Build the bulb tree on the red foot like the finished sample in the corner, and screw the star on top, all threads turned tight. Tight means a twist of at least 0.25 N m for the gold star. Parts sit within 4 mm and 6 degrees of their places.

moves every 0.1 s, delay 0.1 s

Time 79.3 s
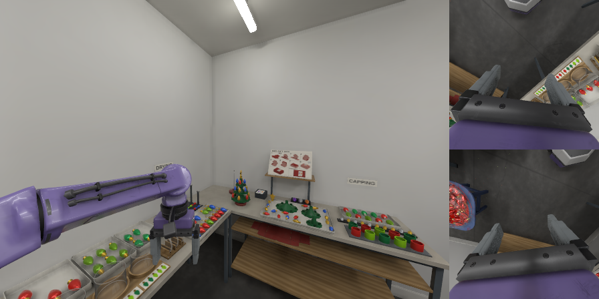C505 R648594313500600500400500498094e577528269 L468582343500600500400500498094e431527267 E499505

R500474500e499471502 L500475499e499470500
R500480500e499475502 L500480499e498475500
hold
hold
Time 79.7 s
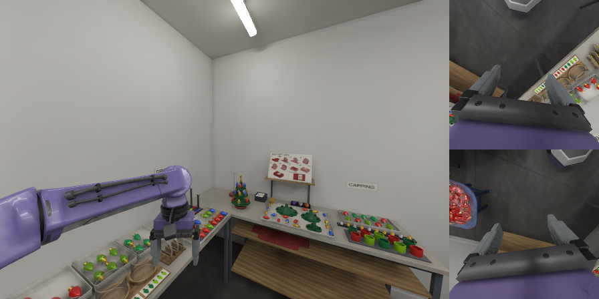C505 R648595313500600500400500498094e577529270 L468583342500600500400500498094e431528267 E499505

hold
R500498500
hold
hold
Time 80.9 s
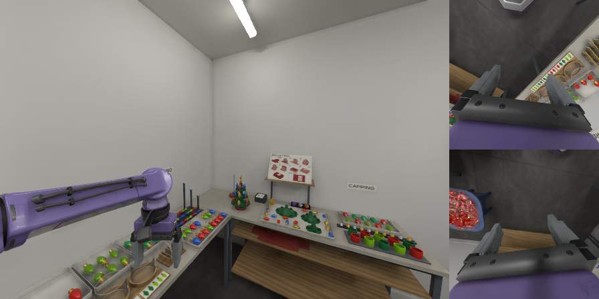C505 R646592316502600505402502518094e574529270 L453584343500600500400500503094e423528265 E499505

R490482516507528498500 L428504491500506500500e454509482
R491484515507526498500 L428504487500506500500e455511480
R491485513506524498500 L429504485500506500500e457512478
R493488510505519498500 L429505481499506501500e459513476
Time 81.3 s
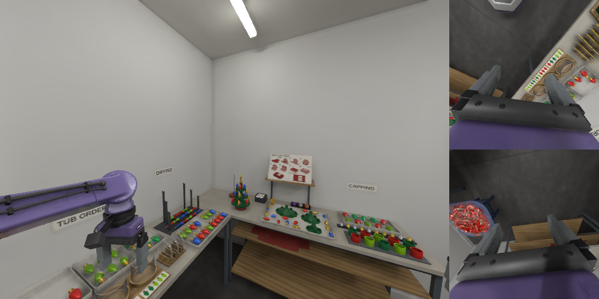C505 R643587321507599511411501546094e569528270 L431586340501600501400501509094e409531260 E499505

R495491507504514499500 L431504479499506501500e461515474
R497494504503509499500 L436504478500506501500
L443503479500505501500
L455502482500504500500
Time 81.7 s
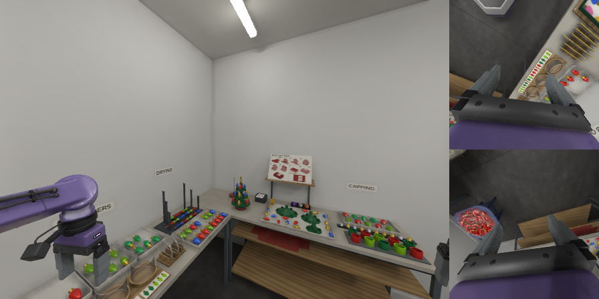C505 R641584323510599514420500559094e565528271 L408587333500600501401500516094e394536250 E499505

L467502486
R500500501 L479501491499502500500
L488501495
hold
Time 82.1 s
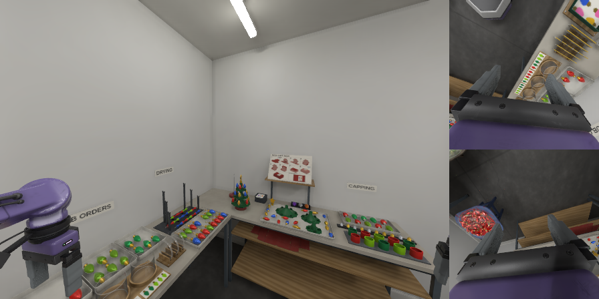C505 R641584323511598514420500560094e565528271 L400588330501600500402501519094e390539246 E499505

hold
hold
hold
B502500499
B508500495
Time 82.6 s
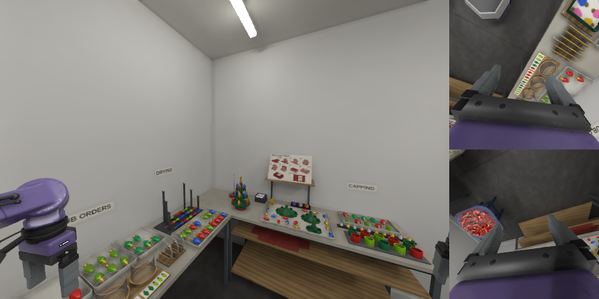C505 R641584324511598514420500560094e565528271 L399588330500600500402500519094e390539247 E499505

B516500488
B525500481
B534499475
R502502503 B543499469
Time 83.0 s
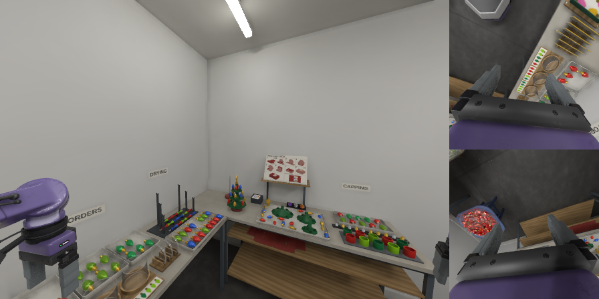C505 R641584324511598514420500560094e565528271 L399588330500600500402500519094e390539247 E499505

R502501501 B550498464
R502501501500501500500 L501500502 B556498460
R501501500 L501500502 B561497456
B566497454
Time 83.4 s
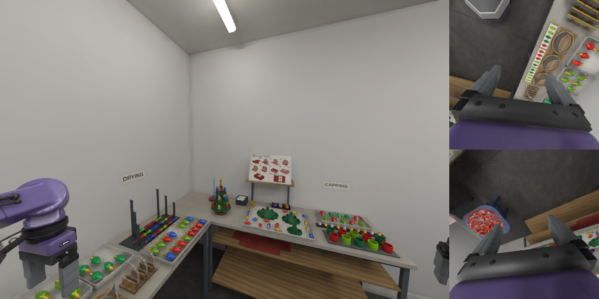C505 R641584323511598514420500560094e565528271 L399588330501600500402501519094e390539247 E499505

B570497451
B573497449
B574496447
B574496446
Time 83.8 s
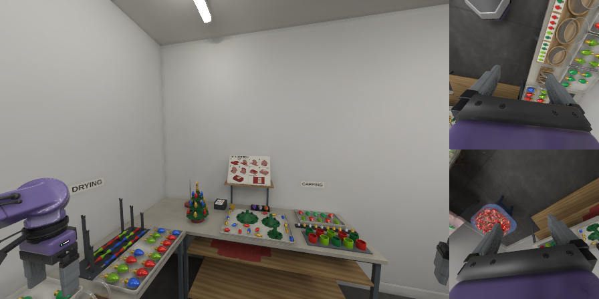C505 R641584323511598514420500560094e565528270 L399588330501600500402501519094e391539246 E499505

R502500499 B573496448
L502499499 B572497450
B569497452
B565497455
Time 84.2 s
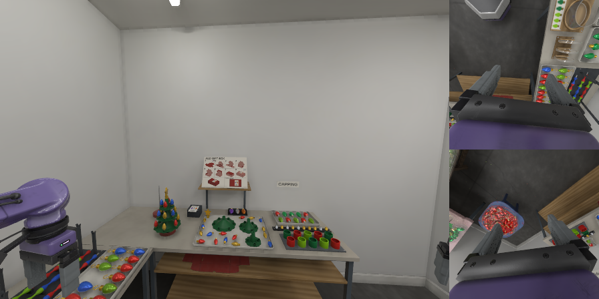C505 R641584323511598514420500560094e565528270 L399588330500600500402500519094e390538246 E499505

B559497457
B553498463
B546498468
R500499498 B539498473
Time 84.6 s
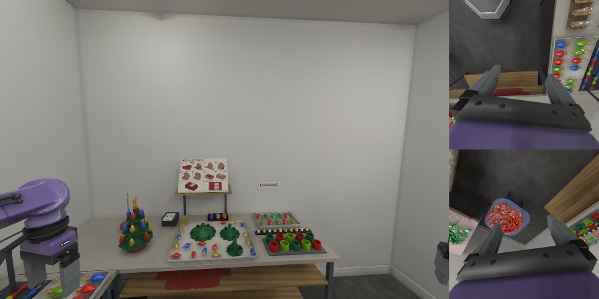C505 R641584323511598514420500560094e564528270 L399588330500600499402500519094e390538246 E499505

L499499497 B531499478
R499499499 B523499486
R498499499 L498499497 B514499492
B506499497
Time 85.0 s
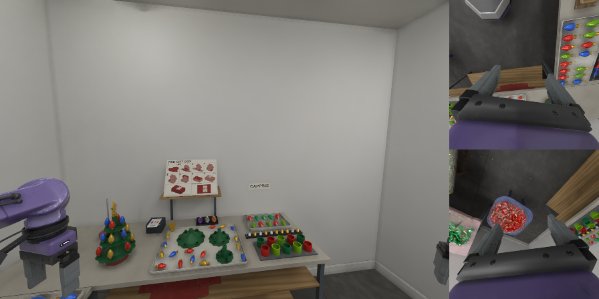C505 R641584323511598514420500560094e564528269 L399588329500600499402500519094e390538245 E499505

B505499506
B511499516
L500500500 B520500528
R499502506499499500500 L499502504 B528500542
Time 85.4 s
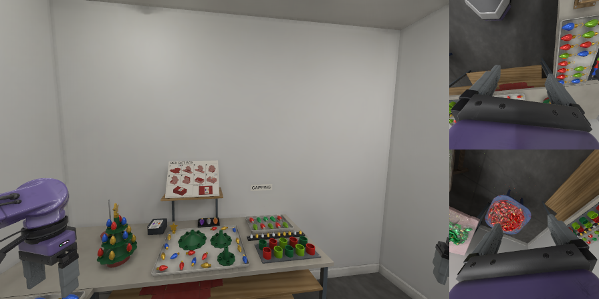C505 R641584324511598515420500561094e564528272 L399587330500600500402500519094e390539248 E499505

B535501554
L497502502 B541502564
R498499501 B547503574
B551504580
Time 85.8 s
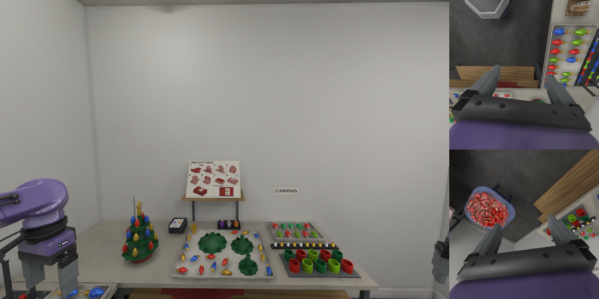C505 R641584324510598514420500560094e564528271 L399587329500600500402500519094e390539246 E499505

R498499502 L498501499 B554504584
L499501501500499500500 B557505586
L499501500 B558505588
B558506588
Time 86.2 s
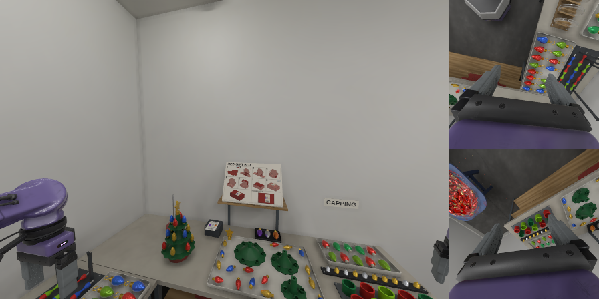C505 R641584324510599514420500560094e566528265 L398587329500600500402500519094e390539246 E499505

B557506585
B556505580
B552505573
B547504567
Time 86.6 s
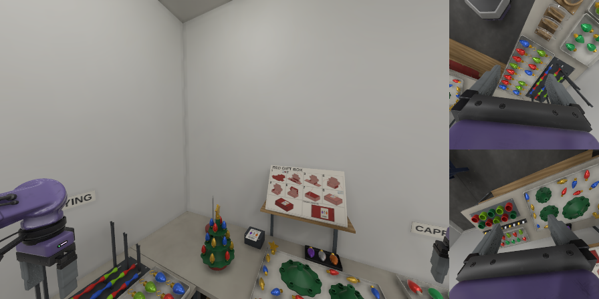C505 R641584324511599513420501560094e565528270 L399588329500600500402500518094e390539245 E499505

B542504559
R500499496 L500499498 B536503549
B529502539
L501499499 B521502528
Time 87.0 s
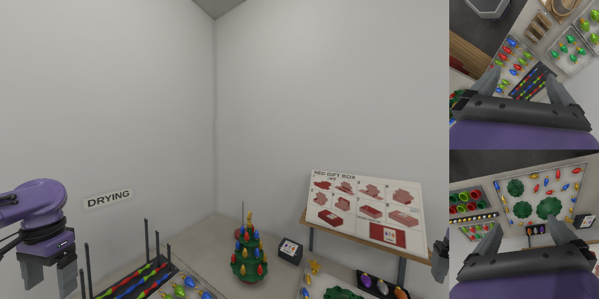C505 R641584324511599513420501560094e565528270 L399588329501600500402501518094e390539245 E499505

R502499496 B513502518
B506501508
R503499496 L502498498500501500500
hold
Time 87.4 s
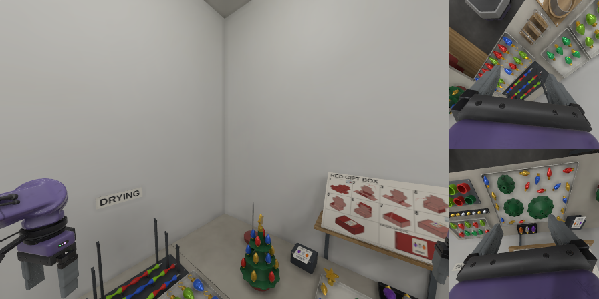C505 R641584323511599513420501560094e565528270 L399588329500600500402500518094e390539246 E499505

R501500499
hold
hold
hold
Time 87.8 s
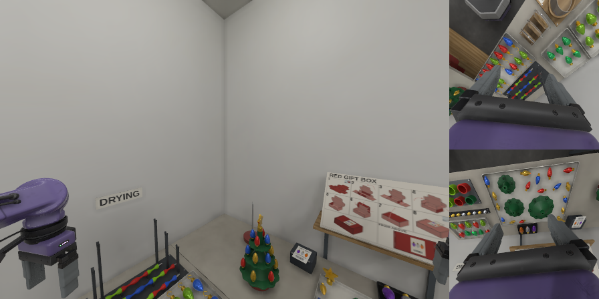C505 R641584323511598514420500560094e565528270 L399588329500600500402501519094e390538246 E499505

hold
hold
hold
hold
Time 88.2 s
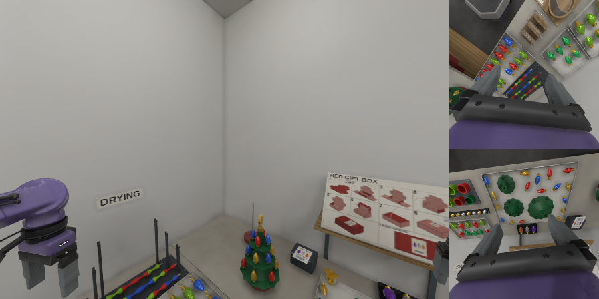C505 R641584324511598514420500560094e565528271 L399588329500600500402500519094e390539246 E499505

E499502
E488518
E469547
E446582
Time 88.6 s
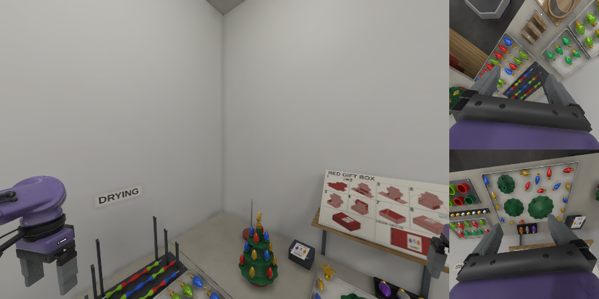C507 R639583326510598514419500558094e564527272 L397587327500600500401501517094e390538244 E498507

E428610
E420622
E424615
E440590
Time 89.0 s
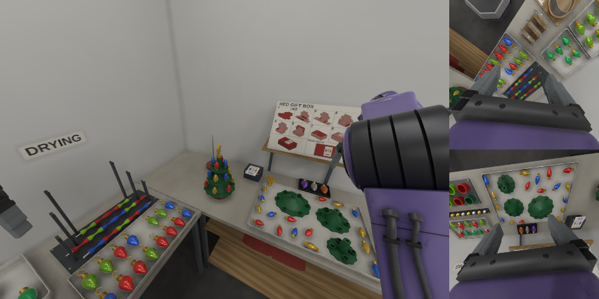C535 R600571367505598516404500530094e546515292 L370575292501600500401501485094e389526210 E479535

E464555
hold
hold
hold
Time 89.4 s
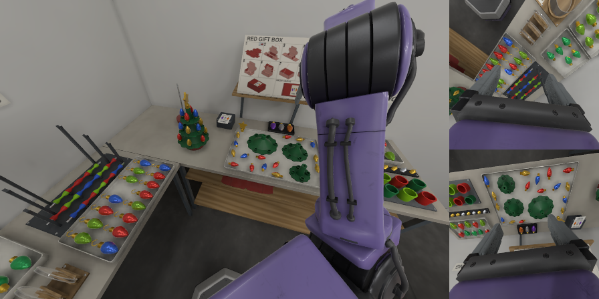C546 R582567381503598517402500518094e538511299 L363571278501600500404501473094e392522199 E472546

hold
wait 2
B502500498
B510500490
B523499474
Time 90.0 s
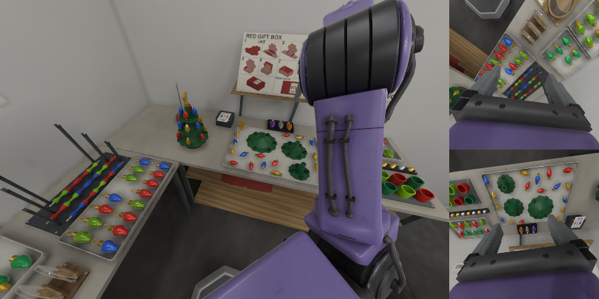C546 R582567381503598517402500517094e537511300 L363570278500600500404500473094e392522200 E472546

R499501502 L499501504 B538498453
R500503505 B551496434
B559495427
L502501507 B563494424
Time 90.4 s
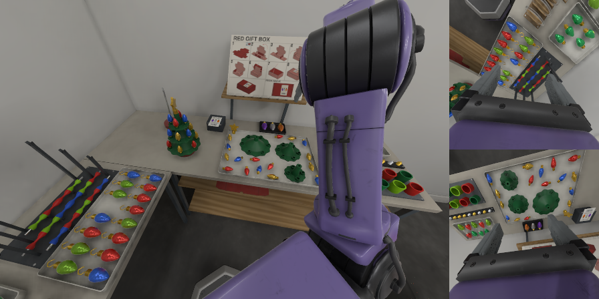C546 R582567381504598517402501517094e538511299 L363571278501600500404501473094e393522200 E472546

R503501501 L502499502 B562494427
B557494434
B547495446
L501499497 B534496461
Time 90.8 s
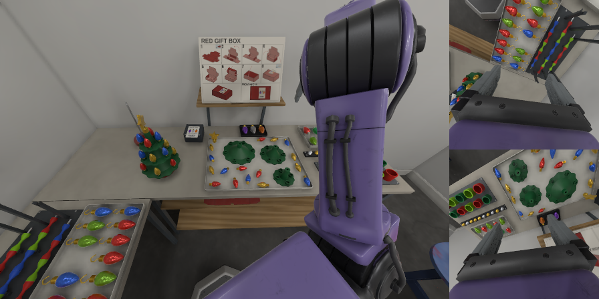C546 R583567380503599517402501517094e538511298 L363571278501600500404501473094e393521199 E472546

R500499497 B520497480
L501498494 B507497497
R499497495 L500498492 B502497509
B503497516
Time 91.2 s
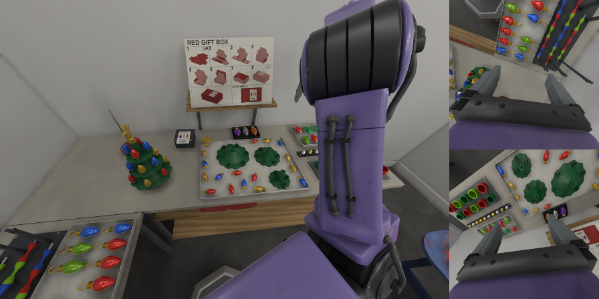C546 R582567381503599517402500517094e537511299 L363571278500600500404500473094e392521199 E472546

L499500498 B506498522
R497502505 L499502503 B508498531
B511498539
L499500499 B513498546
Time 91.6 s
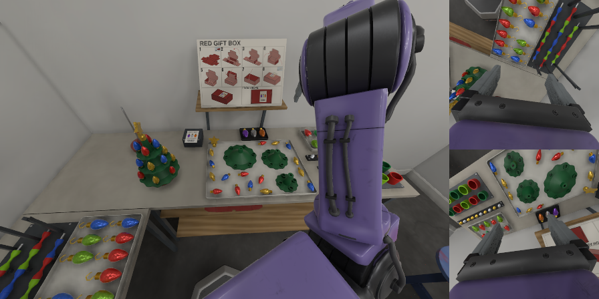C546 R582567381503599517402500517094e539511298 L363571277500600500404500473094e392522200 E472546

B515498553
B516498561
R499499500 L499500499 B518499569
B519499577
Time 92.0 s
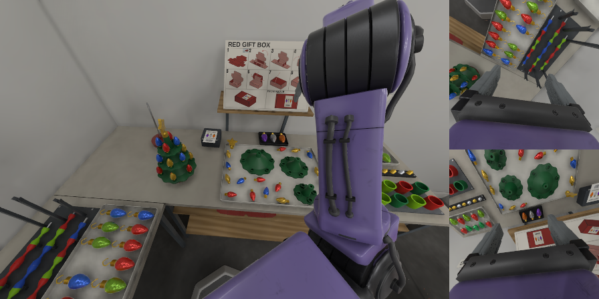C546 R582567381503598517402500517094e537511299 L363571277500600500404500473094e392522199 E472546

R498500501 B521500582
B522500587
L499500498 B524500593
B525501597
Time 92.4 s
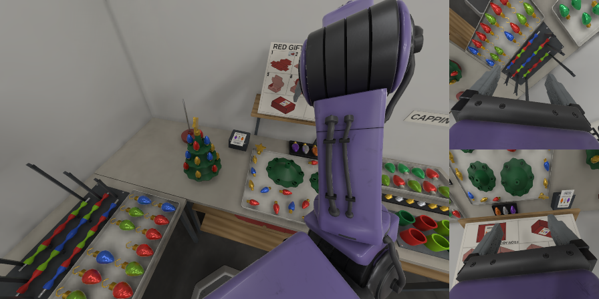C546 R581567381503598517402500517094e537511299 L363571277501600500404500473094e392522199 E472546

R499500500 B526501602
B526502605
B526502605
B527502605
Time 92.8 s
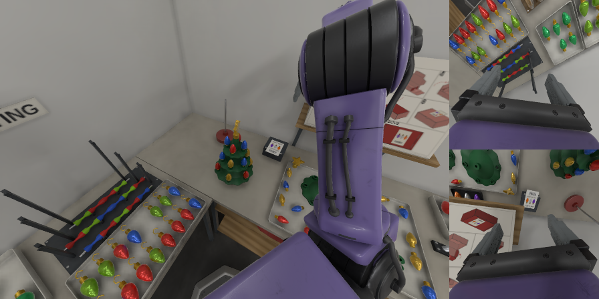C546 R581567381503599517402500517094e540511297 L362571277501600500404500473094e392522201 E472546

B527502603
L500500499 B527503602
B526503601
B526503597
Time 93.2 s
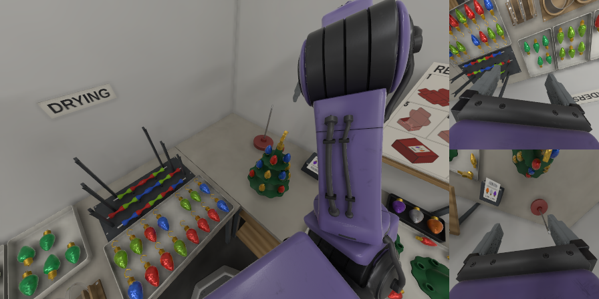C546 R581567381503599517402500517094e537511299 L362571276501600500404500473094e392522198 E472546

L500500499 B525503592
B524503587
B522502582
B521502576
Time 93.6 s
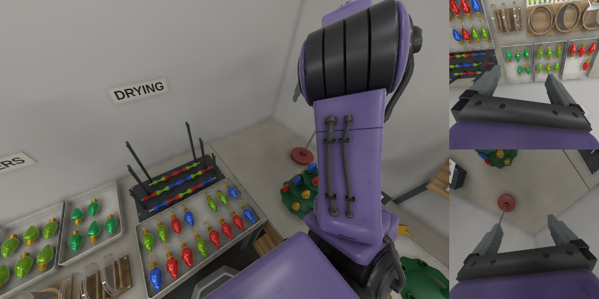C546 R581567381503599517402501517094e537511299 L363571277501600500404501473094e393522198 E472546

B520502570
R501499499 B518502564
R501500499 L500500501 B516502557
B514502549
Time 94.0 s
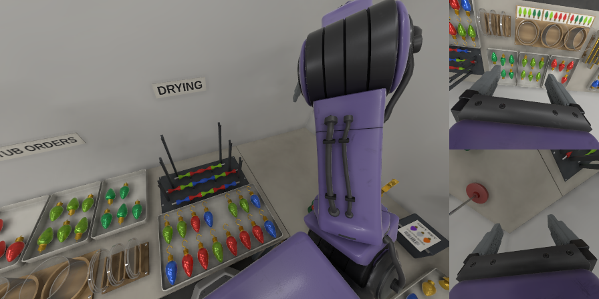C546 R581567381504599517402501517094e539511298 L363571277501600500404501473094e393522200 E472546

B512502541
R502500499 B509501533
B507501524
R502499499 L501499500 B505501516
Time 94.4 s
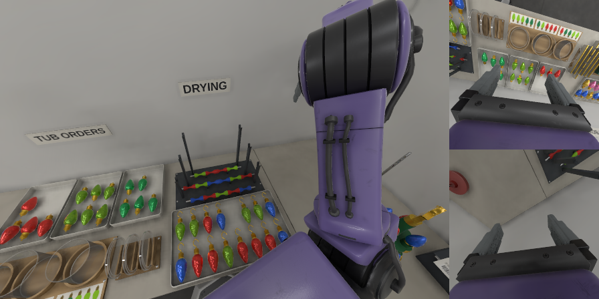C546 R581567381504598517402501517094e538511299 L363571277501600500404501473094e393522199 E472546

R503500499 L502499501 B503501509
hold
R502500499
L501500500
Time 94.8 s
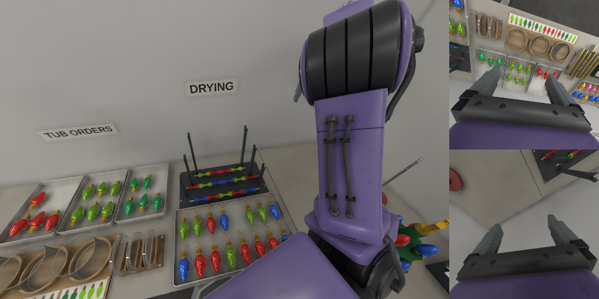C546 R582567381503598517402500517094e538511299 L363571277501600500404501473094e393521199 E472546

hold
hold
hold
hold
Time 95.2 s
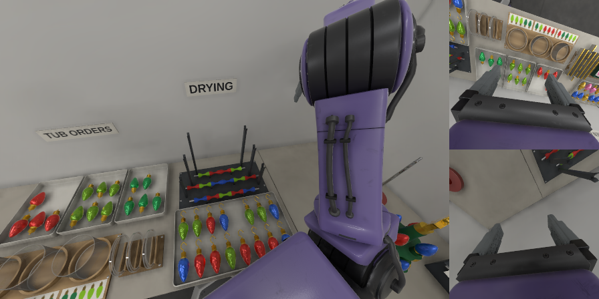C546 R582567381503598517402500517094e538511299 L363571277501600500404501473094e393521199 E472546

hold
R505495498499498498464 B500500500
R512491495498495495500
R528490488495488490500
R543492482492482485500
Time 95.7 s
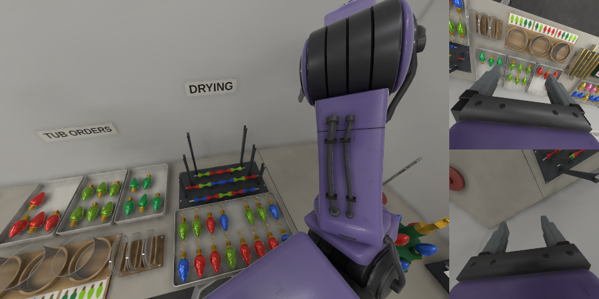C546 R584566380505599516401503515058e538511299 L363571277501600500404501473094e393521199 E472546

R556496476488477481500
R563500473486474478500
R566504472483473477500e503504508
R567507471481472477500e502506510
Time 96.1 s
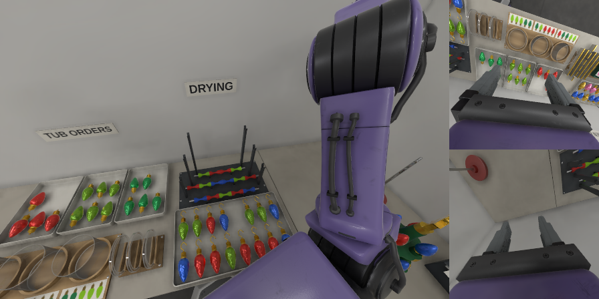C546 R600564373521597508403522490058e540511300 L363571277501600500404501473094e392522199 E472546

R567510471480473478500e503507512
R567513471478473479500e504508513
R567516471477474480500
R567519472476475481500
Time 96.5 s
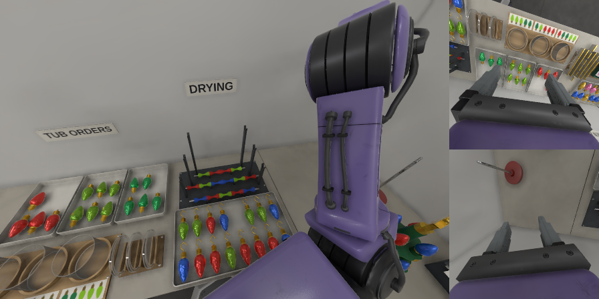C546 R620567365542591497417537458058e542513304 L363571277501600500404501473094e393521199 E472546

R566523472475476481500
R565527472473477482500
R563532473473478483500
R562538474472480484500
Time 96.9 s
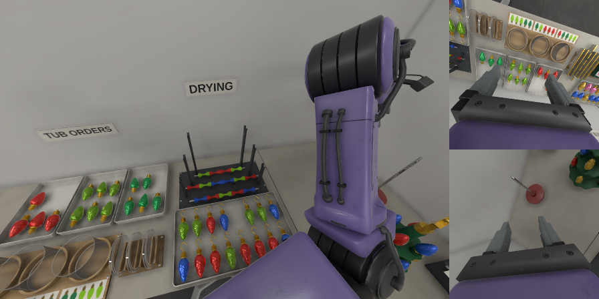C546 R640574356560579487439536429058e546517309 L363571277501600500404501473094e392522199 E472546

R559545475473481486500
R556552476473483487500
R551561478475486488500
R545568480478488490500
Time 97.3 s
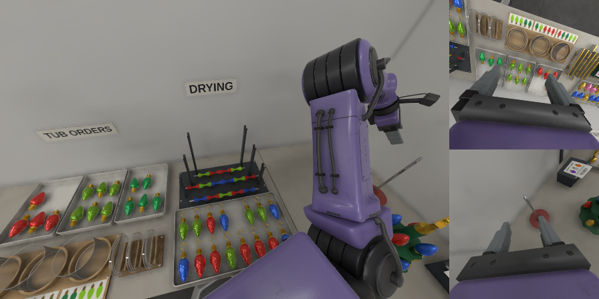C546 R656586349572566481456522413058e549523316 L363571277501600500404501473094e392522199 E472546

R537576483482490491500
R530581486485492493500e513571536
R521585490489495495500e511574531
R515587493493497497500e511574524
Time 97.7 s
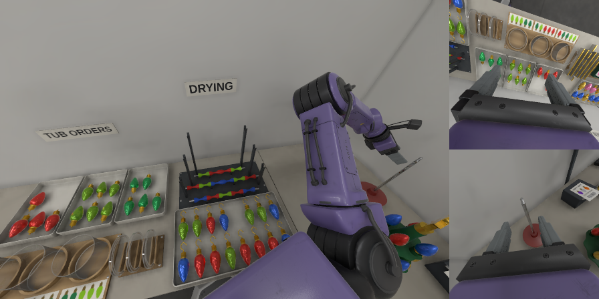C546 R669610344581553476469505405058e555546331 L363571277501600500404501473094e392522199 E472546

R509583495496498498500
R505576496
R502560497
R501545498
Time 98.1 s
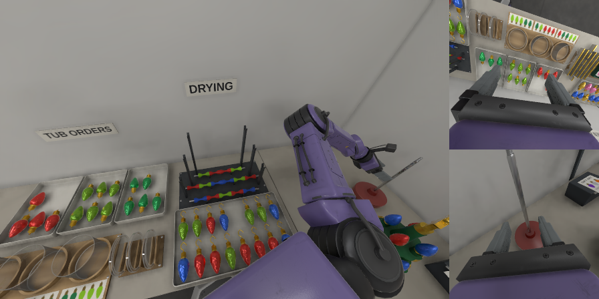C546 R672635343583550475471500404058e558566335 L363571277501600500404501473094e392522199 E472546

R500529498
R500517499
hold
hold
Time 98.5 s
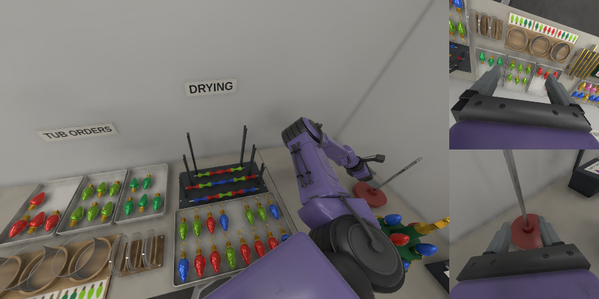C546 R673644342583550475471500404058e559572335 L363571277501600500404501473094e392522199 E472546

hold
hold
R504508497
R509517494499500501500
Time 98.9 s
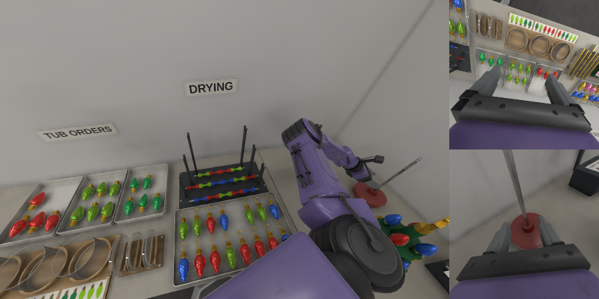C546 R673645342583550475471500404058e559572335 L363571277501600500404501473094e393521199 E472546

R515526492
R519531492
R521531493
R520529494
